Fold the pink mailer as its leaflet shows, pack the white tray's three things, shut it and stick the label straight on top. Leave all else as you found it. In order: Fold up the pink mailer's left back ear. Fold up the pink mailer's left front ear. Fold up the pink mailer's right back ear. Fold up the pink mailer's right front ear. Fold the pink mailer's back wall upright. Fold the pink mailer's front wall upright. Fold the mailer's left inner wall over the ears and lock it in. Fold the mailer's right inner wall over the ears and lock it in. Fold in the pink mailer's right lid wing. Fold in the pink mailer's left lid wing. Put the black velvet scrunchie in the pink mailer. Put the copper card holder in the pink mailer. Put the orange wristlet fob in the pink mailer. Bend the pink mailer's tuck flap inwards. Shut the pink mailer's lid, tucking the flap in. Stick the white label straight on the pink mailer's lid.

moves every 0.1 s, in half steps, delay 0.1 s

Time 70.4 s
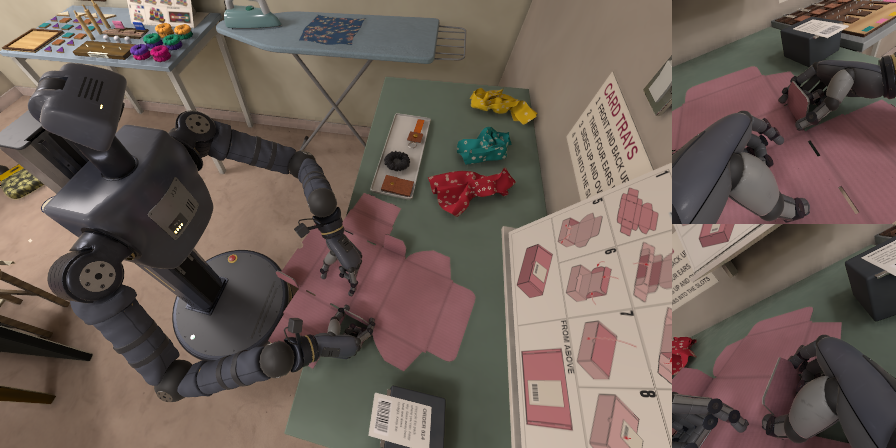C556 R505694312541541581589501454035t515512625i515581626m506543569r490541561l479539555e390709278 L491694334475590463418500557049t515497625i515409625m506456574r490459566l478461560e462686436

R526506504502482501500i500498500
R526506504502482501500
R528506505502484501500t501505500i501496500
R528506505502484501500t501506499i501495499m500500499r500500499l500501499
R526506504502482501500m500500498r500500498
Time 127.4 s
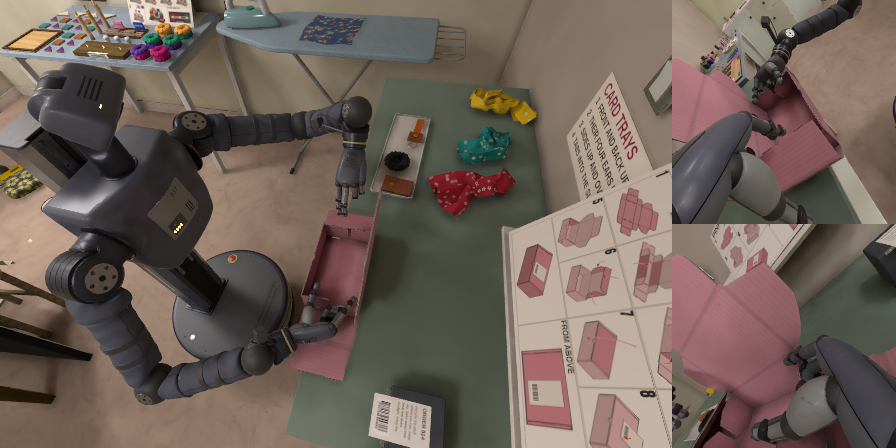C556 R489684322538507592593497463055t522500626i517596627m506544569r491541561l479540556e375713277 L498669387502600492521507597096t515511623i523400626m506396625r490460566l479461560e463667461

L502526496479498504500t500496500m500503500l501500500
R500520500 L502526496479498504500t500498500i501498499m500505500
L502526496479498504500t500500499i501497499m500504500
R500522500 L502528496479500504500t500498499i501501498m500505500
L502528496478500506500t500497500i500503498m500505500
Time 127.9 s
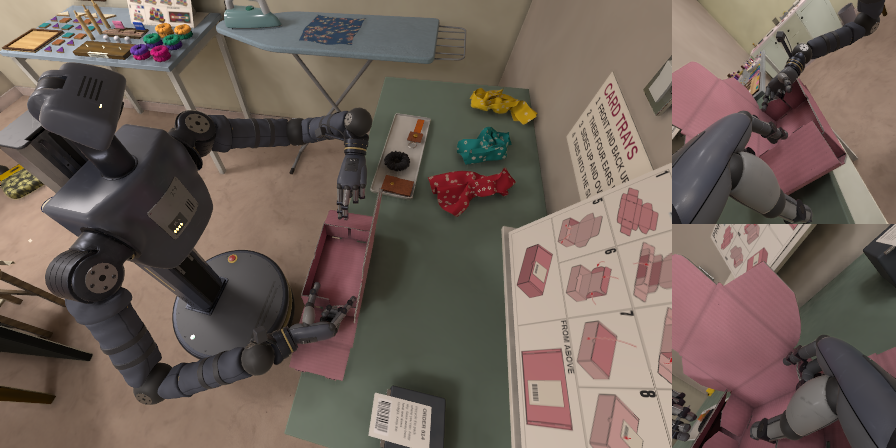C556 R489684322538507592593497462054t523501626i518596627m506544569r491541561l479540556e375713277 L498675386498596472519528594085t515503625i523405627m506402625r490460566l479461560e457676465

R502524501 L502526494478498506500t500496500i500504498
L501524492481498505500t500495500i500501499m500505500
R500524500 L501520487484500502500i500504500m500505500
L501514483488500502500t500496500i500505500m500505500
L498510478492500503500t500496500i500505500m500505500
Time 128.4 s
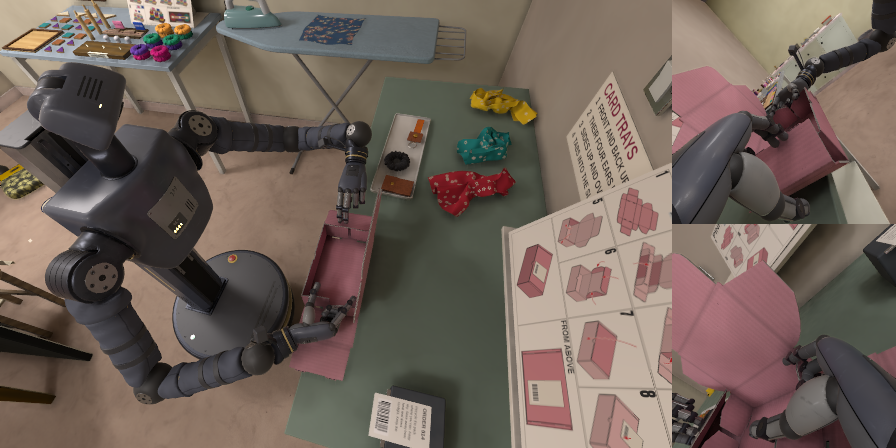C556 R489684322538507592593497462053t525501626i518595627m506544569r491541561l479540556e375713277 L497681383495589454517546587073t515497625i524409625m506410625r490460566l479461560e451685466

L496506472t500496500i500505500m500505500
L495504470502500501500t500496500i500505500m500505500
L495502470507500499500t500496500i500505500m500504500
L495502470512500498500t500501500i500505500m500505500
L495502470514500497500t500492500i500504500m500504499
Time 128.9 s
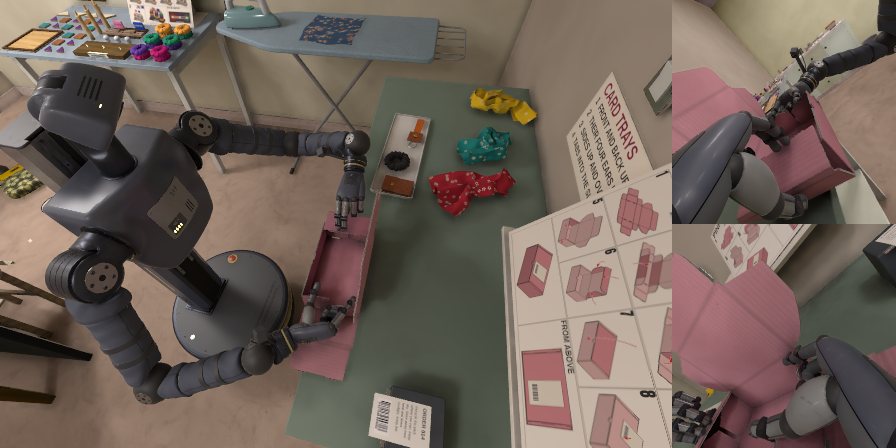C556 R489684322538507592593497462053t525502626i518595627m506544569r491541561l479540556e375713277 L496683376494588453517547587060t515492625i524417625m506417625r490460566l479461560e452687463

L497504471519500495500t502473496i499512499m500512497r500499498l500500498
L499504480528500494500t504456489i498519497m500518495r500500497
L499506491533502494500t503462488i499517496m499516495l500500497
L501506498535504493500t502476492i499513497m499511498r500500497
L502506496535504493500t500491497m500508499
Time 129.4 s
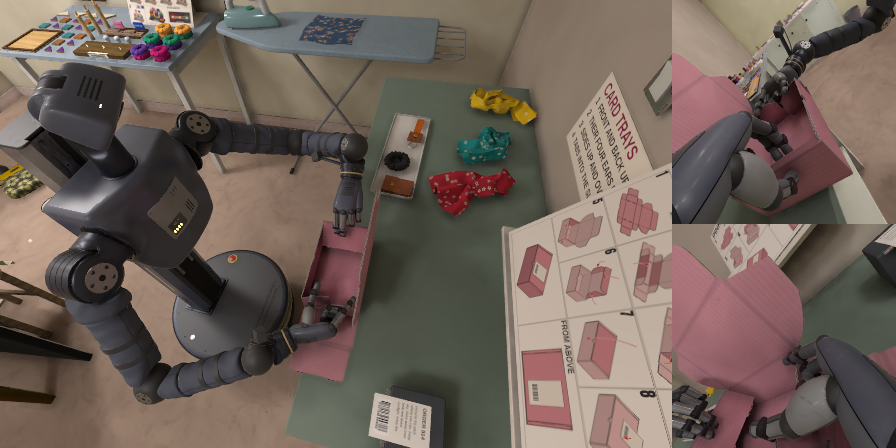C556 R489684322538507592593497462054t525501626i518596627m506544569r491541561l479540556e375713277 L495684372498596474519526595014t517463620i522434624m506434622r490460563l479461557e458681458

L502508496535502493500t500502501i500500501m501500500r500500501l500500501
L502514496535502493500t500504501i500497501m501498500
L503522497531502493500t500504501i500495501m500496500
L503526497526500494500t500503500i500496500m500496500
L503522499
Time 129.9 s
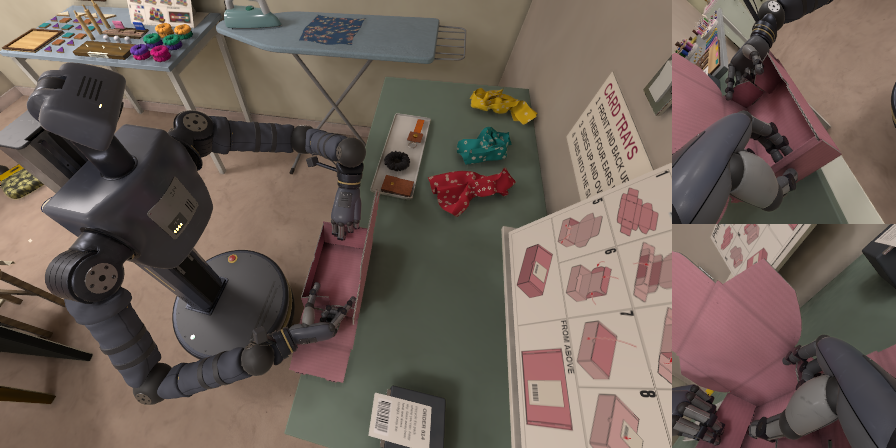C556 R489684322538507592593497462054t525501626i519596627m506544569r491541561l479540556e375713277 L495687373505600506522494597015t517464621i522434624m506435621r491460564l479461558e465673452

L503510499504500500500
Li500499500m500499500
hold
Lt499505504i501495502m500493504r500500502l500500502
Lm500494504
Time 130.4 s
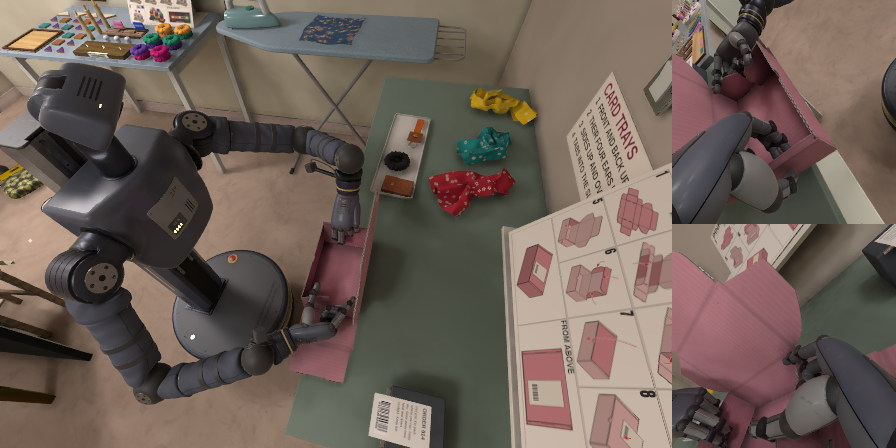C556 R489684322538507592593497462054t525501626i519595627m506544569r491541561l479540556e375713277 L495689373506599512522487597020t516467621i522431624m506432621r491460564l479461558e465672451

Lt499503503i501497501
Lt499497501
Lt500495500
Lt500495500
Lt500495500
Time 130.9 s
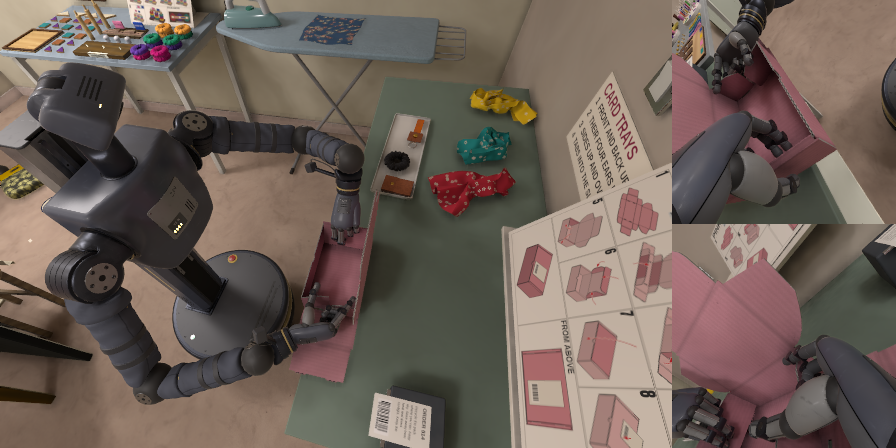C556 R489684322538507592593497462054t525501626i519595627m506544569r491541561l479540556e375713277 L495689373506599512522487597028t515468625i523426625m506426625r491460566l479461560e465672451

Lt500496500
Lt500496500
Lt500496500
Lt500496500
Lt500498499i500502500m500502500
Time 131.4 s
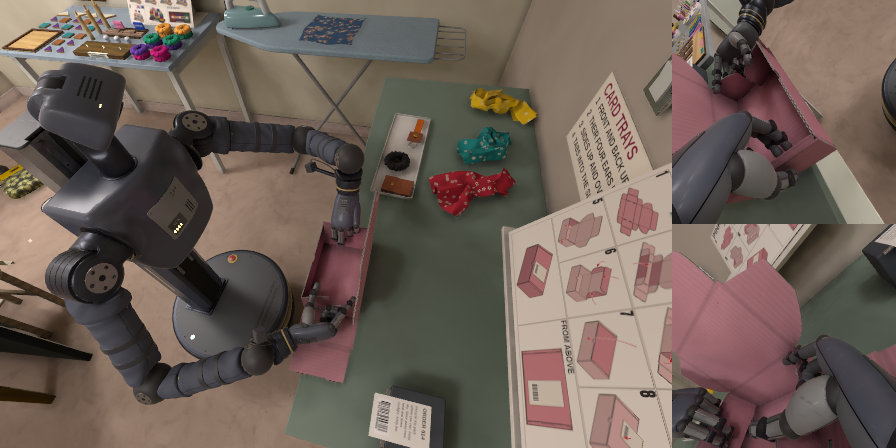C556 R489684322538507592593497462054t525501626i519595627m506544569r491541561l479540556e375713277 L495689373506599512522487597022t515463625i523426625m506426625r491460566l479461560e465672451

Lt500493497i500505499m500505499r499499498l500500498
Lt501488495i500508499m500507498r500500497
Lt501487495r500500497l501500497
Li499506499r500500497
Lt501489496m500503500r500500497l501499498
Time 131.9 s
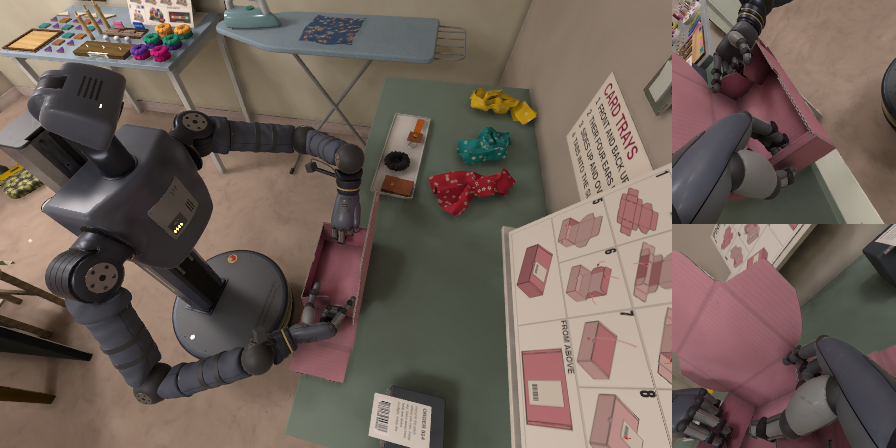C556 R489684322538507592593497462054t525501626i519595627m506544569r491541561l479540556e375713277 L495690374506599512522487597013t515459623i524431625m506431624r490460563l479461557e465672451

Lr500500497l500500498
Lr500500497l500500498
Lt501489496i500503499l500500498
Lm500502499r500499498l500499498
Lt502479491i500508498m499507497l500499498
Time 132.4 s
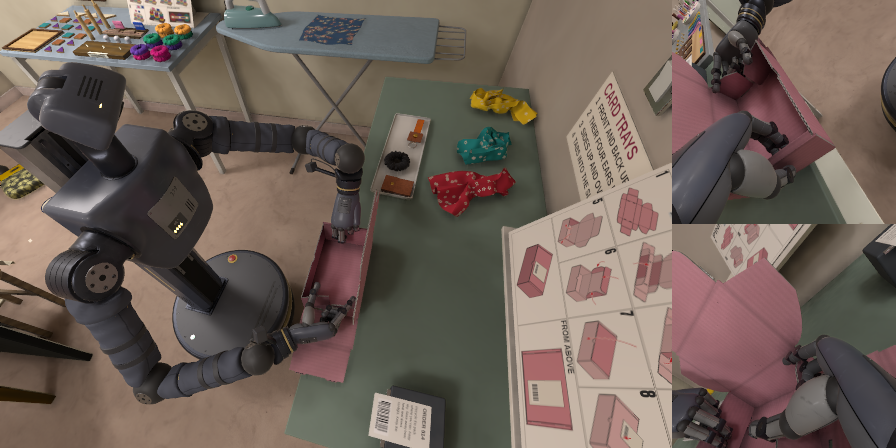C556 R489684322538507592593497462054t525501626i519595627m506544569r491541561l479540556e375713277 L495690374506599512522486597010t515458623i523433624m506432624r490460559l479460554e465672451

L500502494496500500500t504470484i499513496m499512495
L500502496493500501500i498513496r499499499l500499499
L500500496493498501500t504472484i498513496m500511496l500499499
L500500496493498501500r500499499
L500502496492500503500r500499499
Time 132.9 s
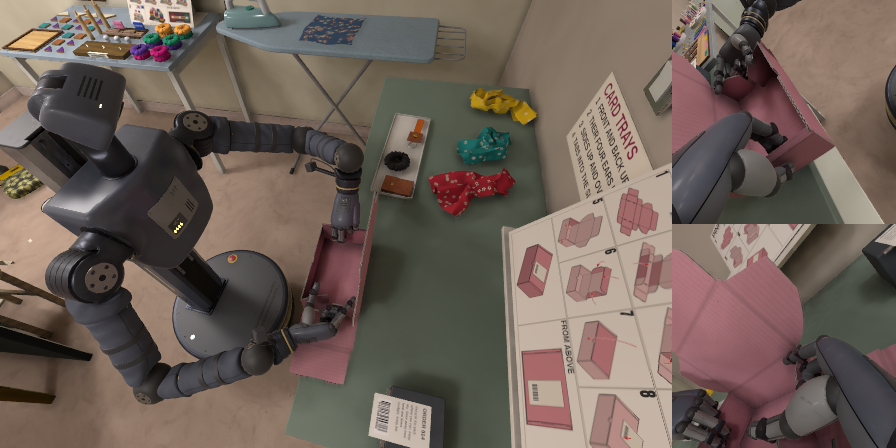C556 R489684322538507592593497462055t525500625i519596627m506544569r491541561l479540556e375713277 L494690374506599509521490597004t515454622i523436624m506436623r490458557l478458552e464673452

L500502496490500504500
L502502496488498504500
L503502499483500504500t504471484r500500499
L503502499482500506500
L504500500482498506500
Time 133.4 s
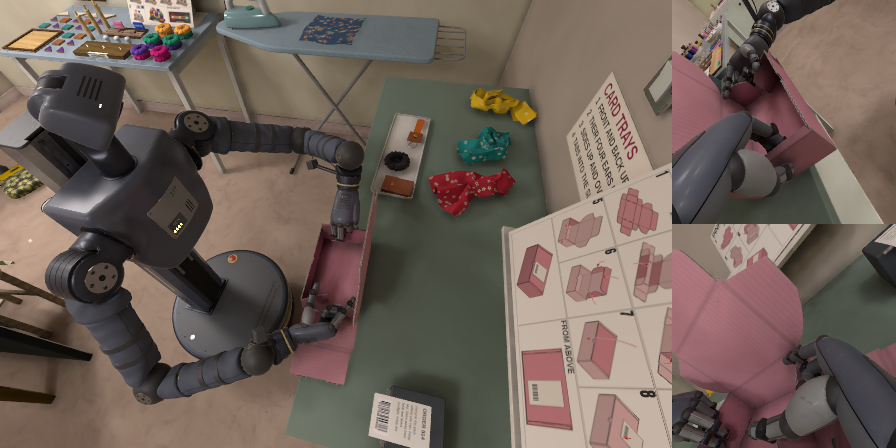C556 R489684322538507592593497462055t525500625i519596627m506544569r491541561l479540556e375713277 L494690373504600497522502598003t515455623i523436624m506436624r490456557l478458551e462676455

L504500502482498506500i499511496
L504502502485498505500
hold
hold
hold
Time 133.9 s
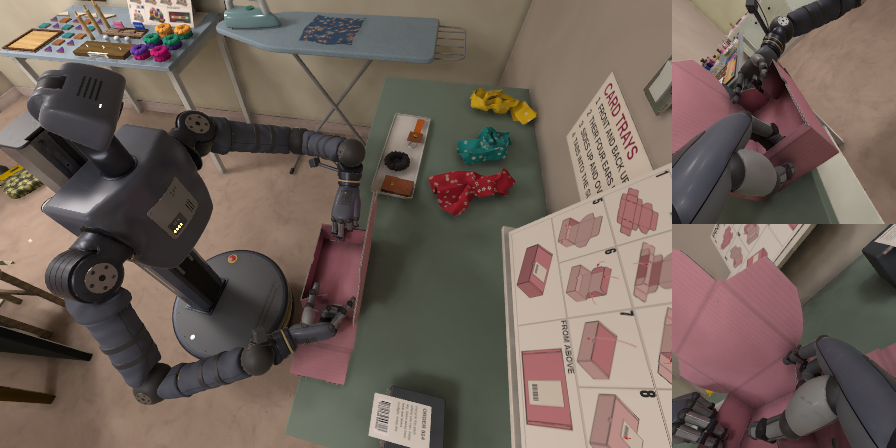C556 R489684322538507592593497462055t525500625i519596627m506544569r491541561l479540556e375713277 L494690374502599487521512597003t515455623i523436624m506436624r490456557l478458551e459679458

hold
L503504497506500502500t503476488i499509497m499507496
L504506495511498500500t502480490i499507498m499506497
L502508494513498499500t502483492i499506498m500504498
L502512494513500499500t501485493i499505498m500504498
L502518494508500501500t501486494i500505498m500503498
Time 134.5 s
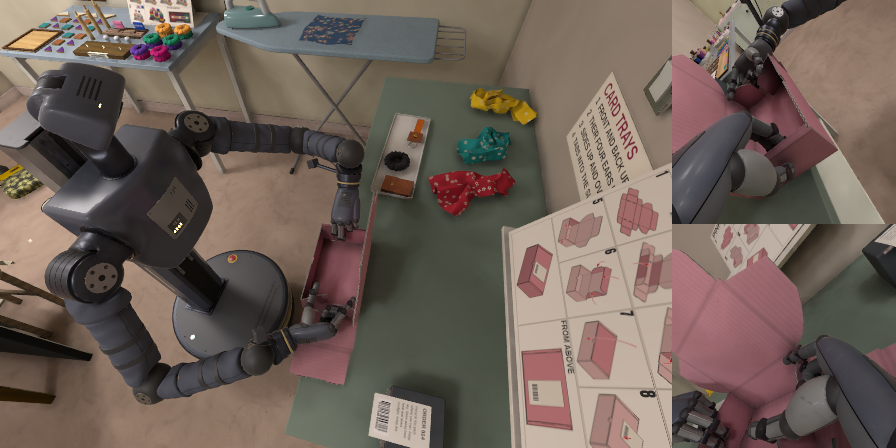C556 R489684322538507592593497462055t525500625i518596627m506544569r491541561l479540556e375713277 L494690374504600496521504598004t516455623i523436624m506436624r490457556l478458551e461677456

L502524494506500502500t500487495i500504499
L502530496t500488495
L502534496t501486494
L502540496i499503499
L502546496t501487494m500502499
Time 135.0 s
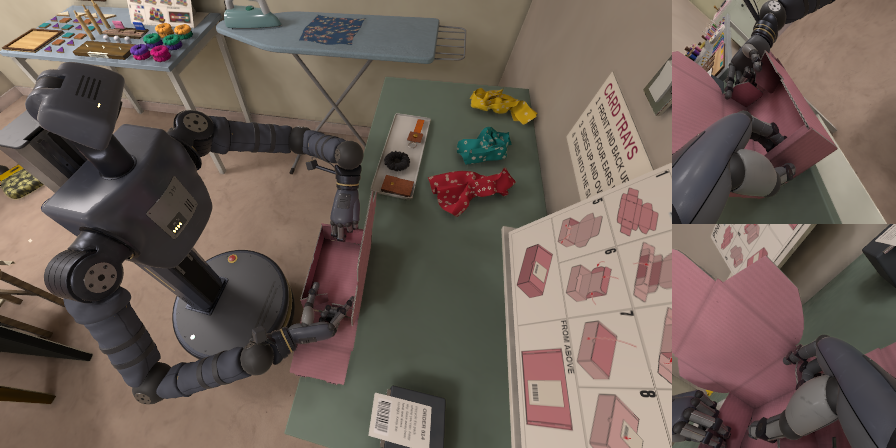C556 R489684322538507592593497462055t525500626i518596627m506544569r491541561l479540556e375713277 L494690373505600497521501598005t516456623i523436624m506436623r490457555l478458551e462677455

Le493510506
L501546498t501487495
hold
hold
L500534496506498507500
L499522493t500488496i500502500m500501500
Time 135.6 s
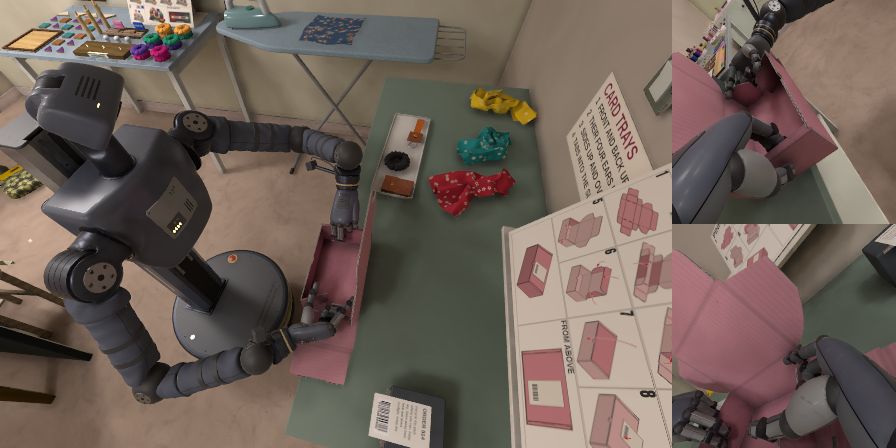C556 R488684322538507592593497462054t525501626i518597627m506544569r491541561l479540556e375713277 L494690373506600497521502598005t516456623i523436624m506436623r490457555l478458551e462676456

L497510492506498507500
L496500490507498505500i500501500
L497498490508500501500t501489495
L499500491512500498500t501490496i500502499
L500500489513500499500
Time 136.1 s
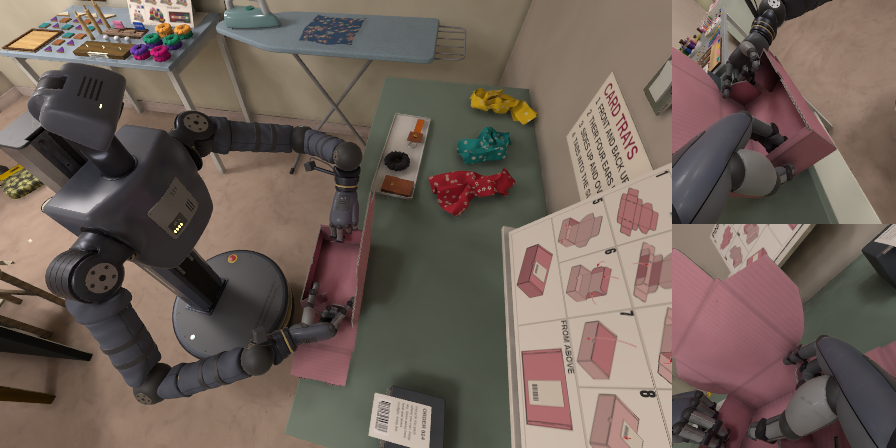C556 R489684322538507592593497462056t525499625i518596627m506544569r491541561l479540556e375713277 L493690373504600502520497598006t515456623i523435625m506435624r490457556l478458551e463675454

L500500489513500499500
L499506491510500497500
L500512494505502498500
L500516494m500501500
L500522494t502489496
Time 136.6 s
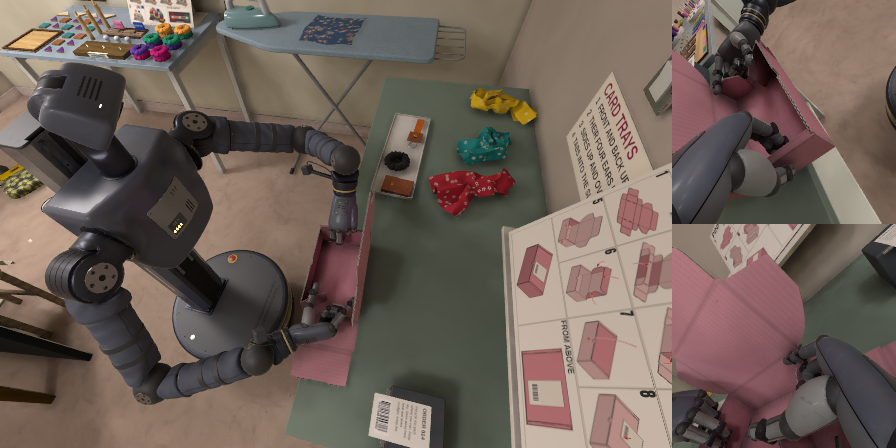C556 R489684322538507592593497462056t525499625i518596627m506544569r491541561l479540556e375713277 L493690372507599512519487597006t515456623i523436624m506436623r490457556l478458551e465673451

L502528494
L502532494
L502538496503500503500t501489496
L502542496t501488495
L501542498
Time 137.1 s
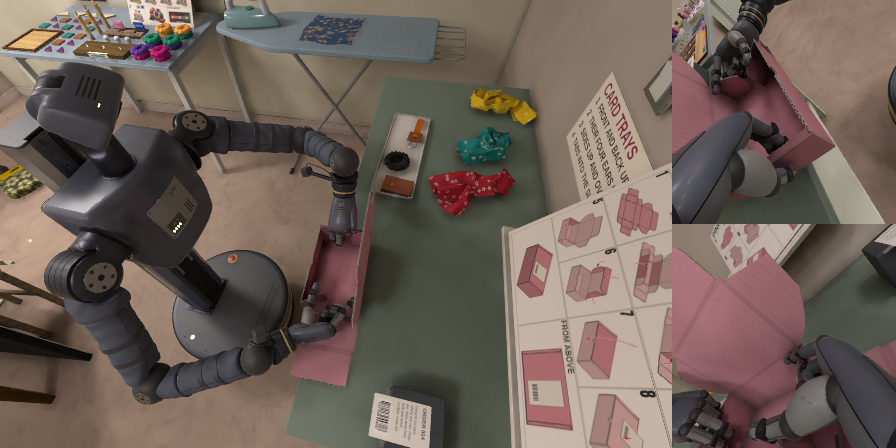C556 R489684322538507592593497462056t525499625i518597627m506544569r491541561l479540556e375713277 L493691372508599511519488597007t516458624i523436624m506436624r490457554l478458551e465673452

hold
L502540501
hold
hold
L502530501t501482493i500502500m500502499
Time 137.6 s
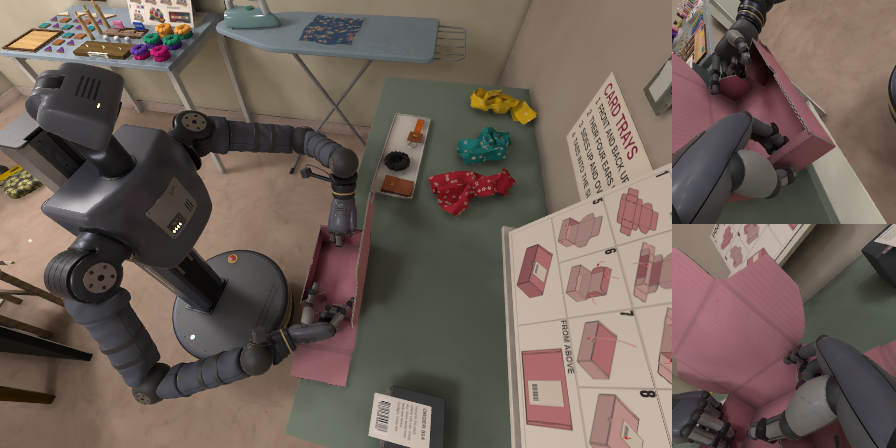C556 R488684322538507592593497462056t525500625i518597627m506544569r491541561l479540556e375713277 L493691371509599511519487597008t516460624i523437624m506436623r490457553l478458551e465674451

L500520500501498507500t503472487i499508498m499507497r500500503
L498512499t504466482i498511496m499510495
L498504499498498506500t505465482i498512496m499510496
L500500500495498507500t505466481
L504496502491500505500
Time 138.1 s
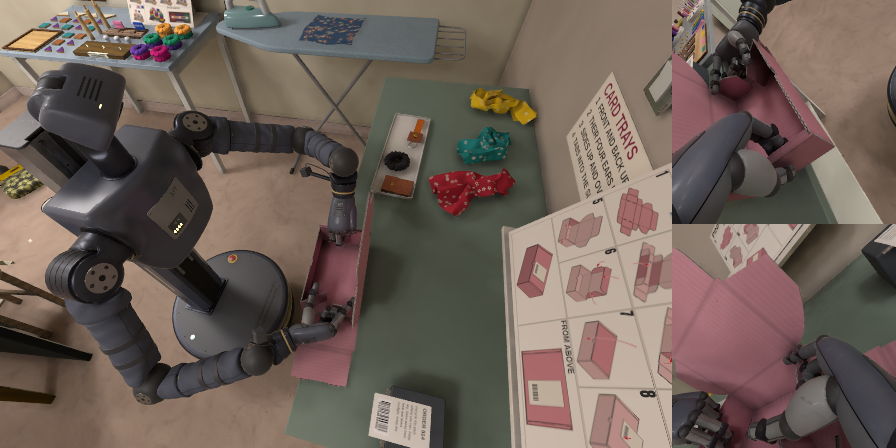C556 R489684322538507592593497462056t525499625i518597627m506544569r491541561l479540556e375713277 L493691372507599511518488598004t515457624i522438624m506439623r490456555l478458551e465673452

L505498504490500504500m500509496
L508498506487500505500
L510498508484500507500r500501500
L509500510484500507500t505466481
L509500510486500507500
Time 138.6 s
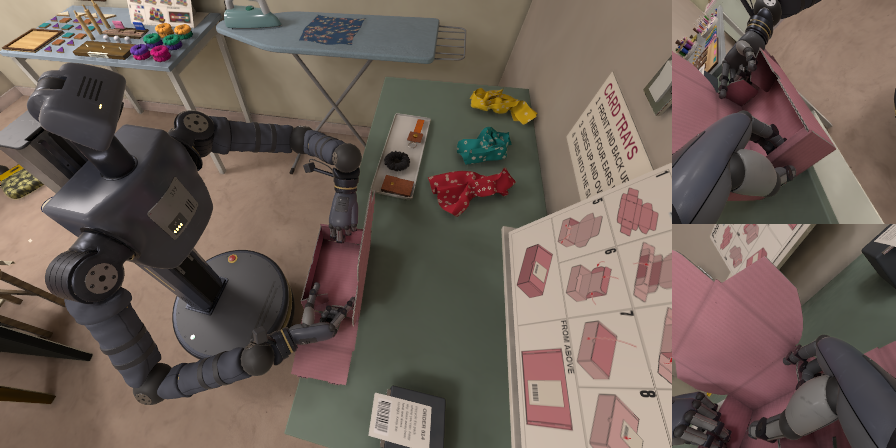C556 R489684322538507592593497462054t525501626i518596627m506544569r491541561l479540556e375713277 L493691373505600501521498598004t515458624i522439624m506439623r490456557l478458551e463675455

L511502509486498507500
L511502509484498507500
L511502509486498507500
L508502506498498506500t504464480i499509496r500501499
L506502502510498502500
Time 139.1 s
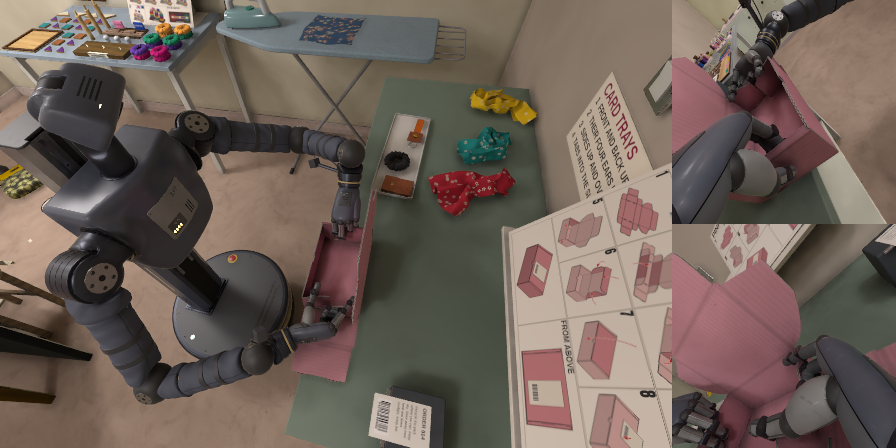C556 R489684322538507592593497462052t525502626i518595627m506544569r491541561l479540556e375713277 L495690374503600491523508597004t515458624i522439624m506440623r490455557l478458551e460678458

L503502497517496501500t504465480
L502502494517496501500i499510496
L502502494517498501500t504466481r500501499
L502502494518498499500
hold
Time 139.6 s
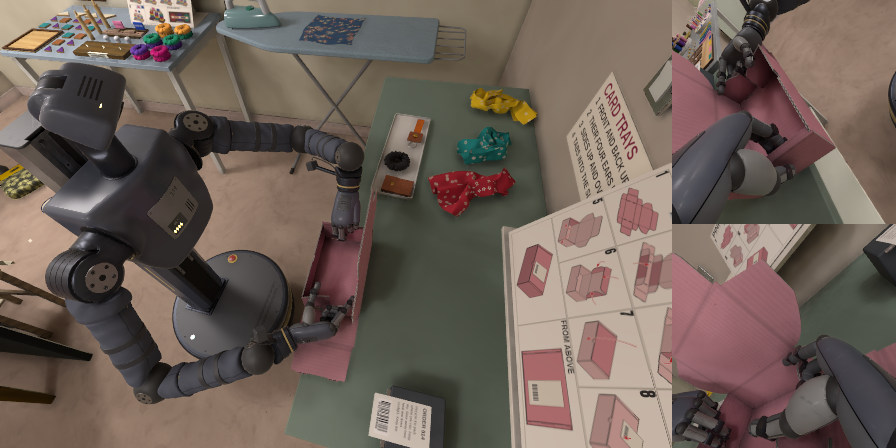C556 R489684322538507592593497462052t525502626i518595627m506544569r491541561l479540556e375713277 L495690374506600507522492597003t515457624i522438624m506438623r490456555l478458551e463674454

L502502496504500502500
hold
hold
L503508497
L503516497
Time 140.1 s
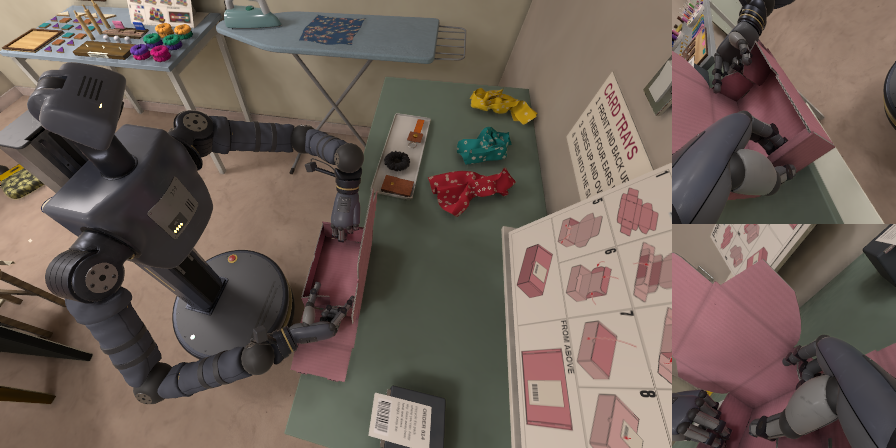C556 R489684322538507592593497462052t525502626i518595627m506544569r491541561l479540556e375713277 L495690374506599510521489597003t515457624i522438623m506439622r490456555l478458551e464673453

L503520499
L503528499
L503534499
L503540499
L503546499
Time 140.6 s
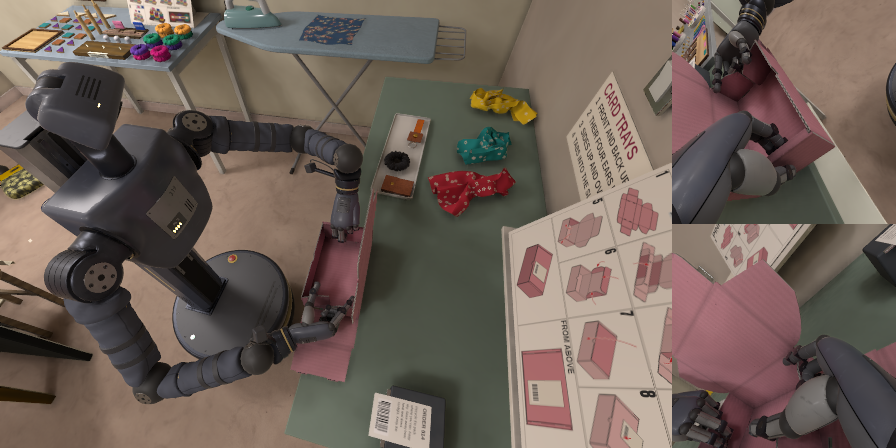C556 R489684322538507592593497462053t525502626i518595627m506544570r491541561l479540556e375713277 L495691374508599509521489597003t515457624i522439623m506439622r490456555l478458551e464674453

L503550499
L503552499
hold
hold
R506512500 L501530498504498506500
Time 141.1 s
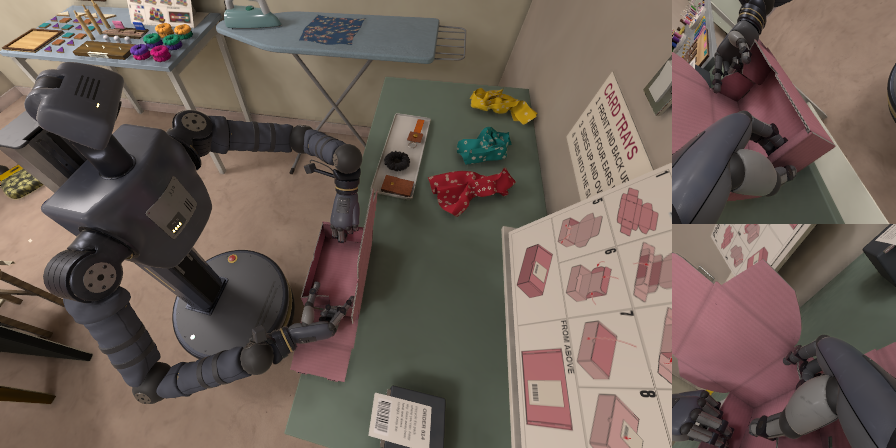C556 R489684322538507592593497462052t525503626i518596627m506544570r491541561l479540556e375713277 L495691374509599509521490597003t515458624i522439623m506440622r490456555l478458551e464674453

R506498500t491509500i498488501 L498510499t506461476i499513496m500511496
R504480500t493527499i499470500m500500499 L498500499502498505500t506461476
R500466496500500500500t497544494i502455494m500500497r499501498l500501498 L498492499498498504500t505464479i499512496m499510496
R493460480494496500500t499530494i502470493r499500497l500500498 L498492499497498503500t503472486i499509497m499507497
R487468464486490503500t497493500i498505499m500500503r500499505l500499504 L498496499496498500500t501482492i499505498m500504498
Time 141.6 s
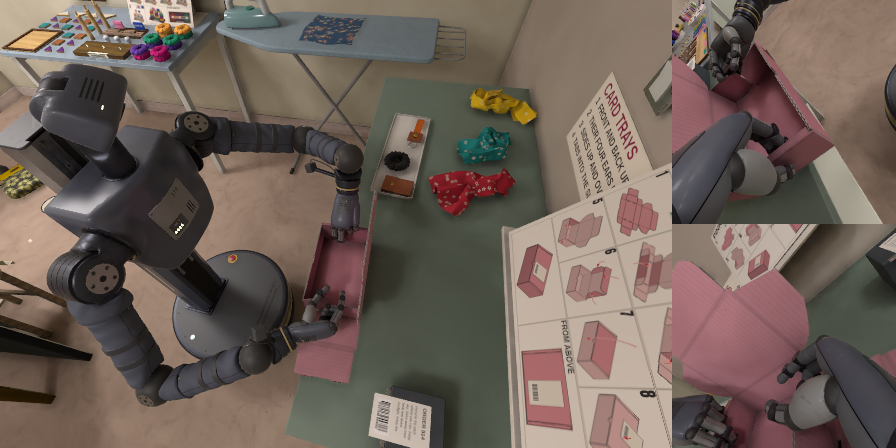C556 R489679321537508593593498463001t518535623i517558625m506544568r490542560l479541555e377713276 L494690374506599509521490597004t516456624i523438624m506438623r490456556l478458551e464673453

R480482449480484507500t497475502i497526502 L498500499496500500500t501494498i500502500m501502500
R478492439475480507500t498488502i498513502 L500500500496500500500t500501500i500499500m501500500
R475496436472480506500t499491500i499509500m500500502r500500502l500500502 L500500500495500502500t500502500i500499500m500499500
R467498437470482505500t500498500i500502500m500500503 L500496500495500502500t500500499i500501500m500501500
R455506441471488503500t500488500i500511500 L500480500495500502500t500500499i500499500m500499500
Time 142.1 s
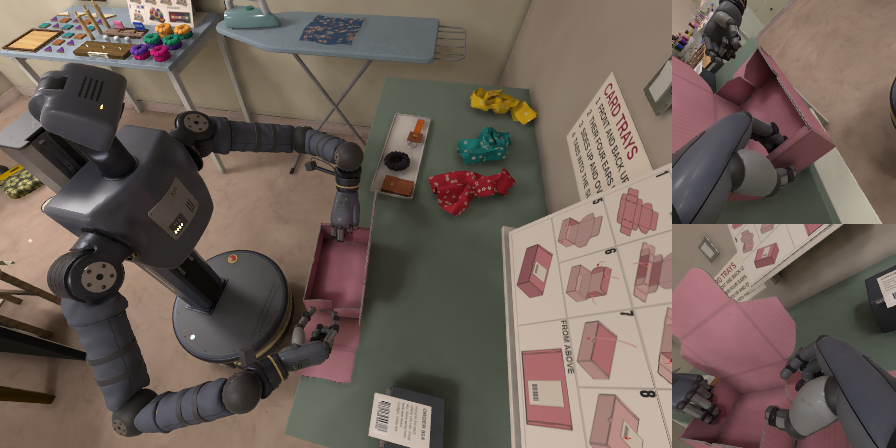C556 R482676306521531593598497479024t515520624i515574625m506544572r490540566l479539560e377700261 L494690374504600505520494598009t516459624i523435624m507436624r490456556l478458551e463674454

R443516444467494502500t500498500i500502500 L499462502493500501500t500503500i500496500m500496500
R432522449466500499500t500492500i500508500 L500444504493498501500t499514500i500491500m500492500r500502503l501502502
R428524455467504497500t500497500i500503500 L500438506495494502500i500493501m500493501r500501503l501502503
R427528457467504497500t500489500i500511500 L499458493500484506500t499512500i500494501m500494501r500502506l501502505
R427528457465504496500t500497500i500502500 L496482477503472510500t500509500i500495500m499495501r500501504l500501504
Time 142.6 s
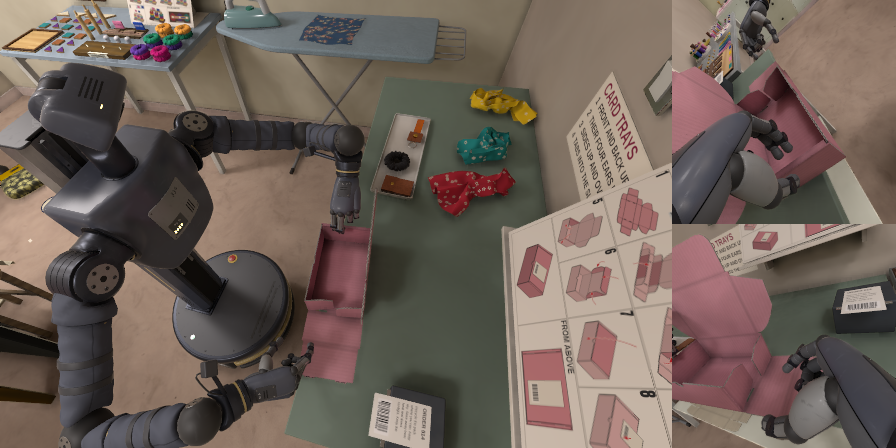C556 R465682291520558579598490482038t515511625i515584625m506544574r490540566l479539560e361690251 L494677374502600500516500599028t515471624i523427625m507429624r490458558l479460554e465670454

R428528455465504496500t500491500i500509500e412478503 L495494470506466511500i500498500m499498501
R432526459468502498500t500485499i500514499 L494496467506464511500t500506500i500498500m500498500r500500502l500500502
R458518476481502499500t500484499i500515499 L494498467507464509500i500501500r500500502
R486508492 L496498468505464509500t500505500i500498500m500497500r500500502l501500502
R501502498 L495500470504464510500r500500502
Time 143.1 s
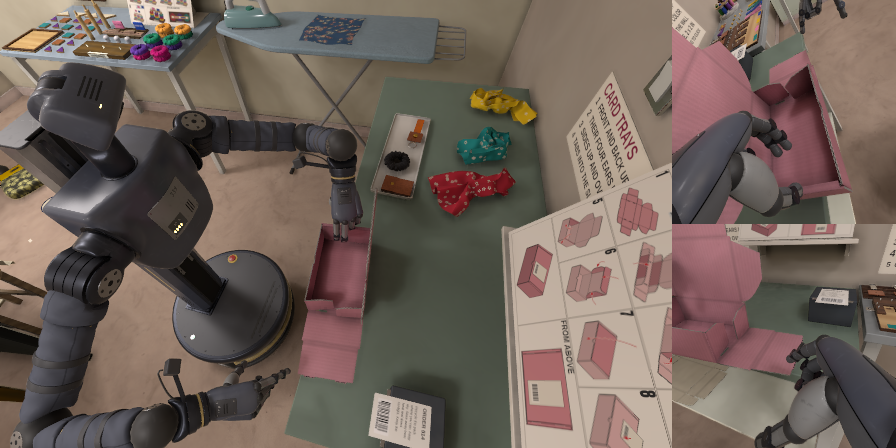C556 R450689281524575561597483482067t515491624i515603625m506544574r490540566l479539560e340685251 L492675366492600504484495599041t515480624i523424625m507425625r490459563l478461558e467668449

L495502470506466511500t500504500i500497500m500497500
L495512470506466511500m500498500l500500501
L494522472504464510500r500501501
L495536474504464510500
L495548474506466511500e499512487
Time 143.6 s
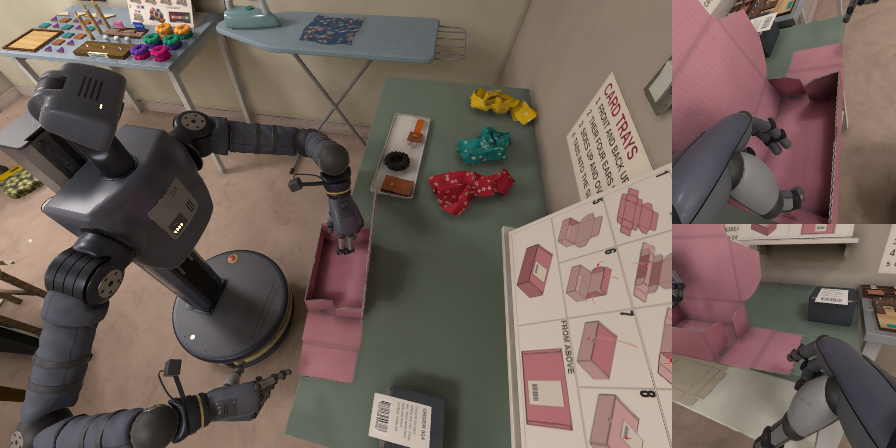C556 R450689281524575562597483482069t515489624i515604624m506544574r490540566l479539560e340685251 L491678358480598504453487587048t515485624i523421625m506421625r490459565l479461560e469668443

L495554474506466511500
L496554477505466509500
L497550481505472509500
L497546486504480506500
L499544493501488503500
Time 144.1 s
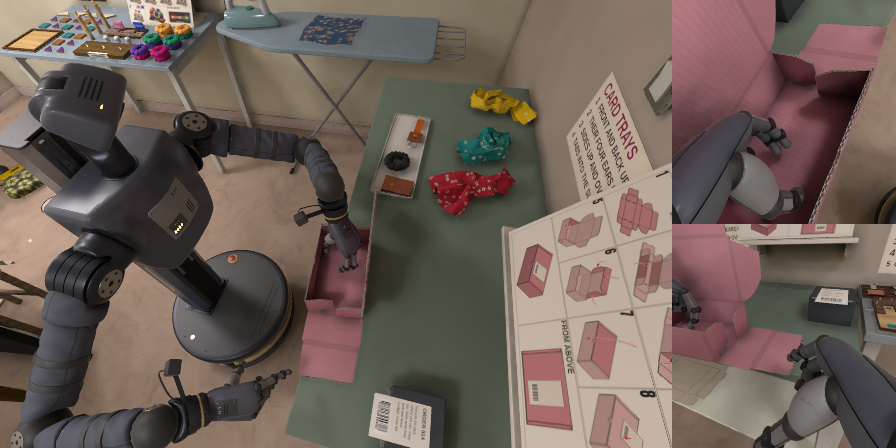C556 R450689281524575561597483482069t515489624i515604624m506544574r490540566l479539560e340685251 L489692351470595502432477569049t515485624i523421625m506421625r490460566l479461560e468673439

L499540497
L499526502
Lm500495503
Lm500494504
Li500498501m500493504
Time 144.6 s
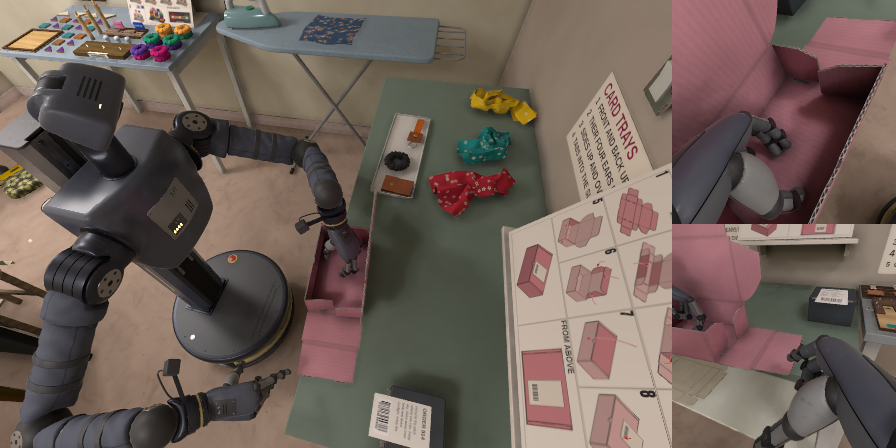C556 R450689281524575561597483482069t515489624i515604624m506544574r490540566l479539560e340685251 L490696350471596499429479567046t515485624i524422625m506425623r490460566l479461560e467676439

Lm500491504
Li500497501m500490505
Lm500490505
R504502500 Li500497501m499489505
Lm499488504
Li501497500m499487504
Lm500486505
Li501497500m500485505
L494524504i500498500m500484505
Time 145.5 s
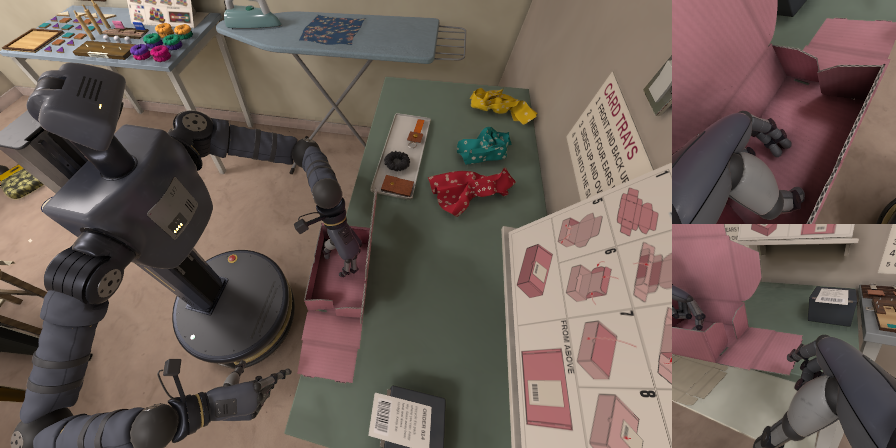C556 R450689281524575561597483482069t515489624i515604624m506544574r490540566l479539560e340685251 L489696350471596499429479567047t515485624i524421626m506425624r490460566l479461560e467676439

L487524505m499483505
L480524507i500501499m500483504
L477526508m500484504
L480526507i500502500m500485504
Lm500487504
